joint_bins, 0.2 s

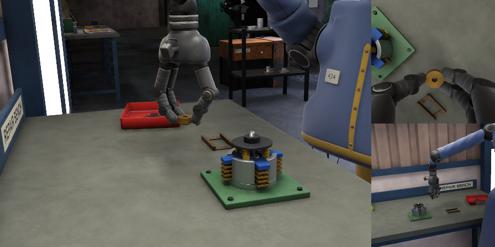R joints 139 3 -127 93 -53 46 -121, 749 105 116, 1 0 -100, 52 -85 0, 25, tips 0 -24 176, 15 24 178, -15 24 178. Torso joints 466. Base. Camera 1172 902 347, -45 -85 -27, -88 48 -4

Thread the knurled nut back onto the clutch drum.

135 118 129 120 130 140 107 17 128 128 128 128 128 128 128 128 128 128 128 128 128
